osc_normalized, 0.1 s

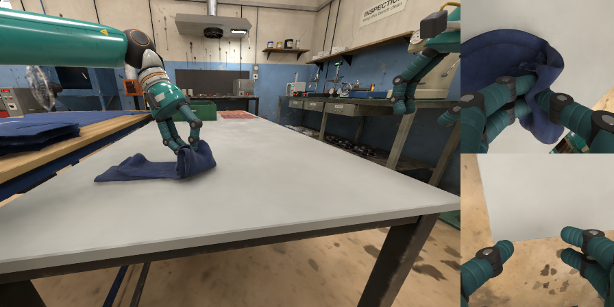R 480 -339 146, 18 1 -98, 97 18 18, 44, tips 0 -31 146, 12 30 146, -12 30 147. L 538 87 58, -22 -46 -86, -35 -78 51, 0, tips 0 6 141, 12 -7 144, -12 -9 145. Base. Head 0 20. Camera 186 0 173, 94 0 -34, 0 -100 0

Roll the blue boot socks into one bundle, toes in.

[0.000, 0.000, 0.000, 0.000, 0.000, 0.000, 0.30, 0.000, 0.000, 0.000, 0.000, 0.000, 0.000, 0.000, 0.000, 0.000, 0.009, 0.022, -0.010, -0.060, 0.023, 0.049, 1.00, 0.000, 0.000, 0.000, 0.000, 0.000, 0.000, 0.000, 0.000, 0.000, 0.000, 0.000, 0.000, 0.000, 0.000]
